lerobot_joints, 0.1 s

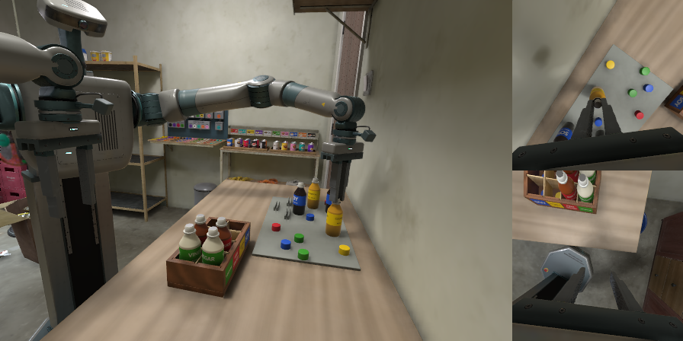R joints 105 41 -92 137 -77 87 -108, 410 -154 979, 0 0 -100, 40 -92 0, 60. L joints 106 34 -123 55 -65 79 -7, 764 404 932, 0 0 -100, -37 -93 0, 19. Torso joints 646. Base. Camera 978 -325 1180, -56 79 -24, 81 59 4
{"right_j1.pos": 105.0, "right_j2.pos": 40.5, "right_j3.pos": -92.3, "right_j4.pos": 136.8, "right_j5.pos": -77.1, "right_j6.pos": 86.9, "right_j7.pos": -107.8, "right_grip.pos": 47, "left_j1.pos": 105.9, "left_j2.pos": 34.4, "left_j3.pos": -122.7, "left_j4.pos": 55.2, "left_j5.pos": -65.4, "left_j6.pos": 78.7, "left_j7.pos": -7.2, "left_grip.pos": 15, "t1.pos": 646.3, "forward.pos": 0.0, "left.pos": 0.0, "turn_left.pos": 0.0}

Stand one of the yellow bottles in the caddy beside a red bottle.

{"right_j1.pos": 105.0, "right_j2.pos": 40.5, "right_j3.pos": -92.3, "right_j4.pos": 136.8, "right_j5.pos": -77.1, "right_j6.pos": 86.9, "right_j7.pos": -107.8, "right_grip.pos": 47, "left_j1.pos": 105.8, "left_j2.pos": 34.3, "left_j3.pos": -122.7, "left_j4.pos": 55.0, "left_j5.pos": -65.3, "left_j6.pos": 78.8, "left_j7.pos": -7.3, "left_grip.pos": 0, "t1.pos": 646.3, "forward.pos": 0.0, "left.pos": -0.1, "turn_left.pos": 0.0}
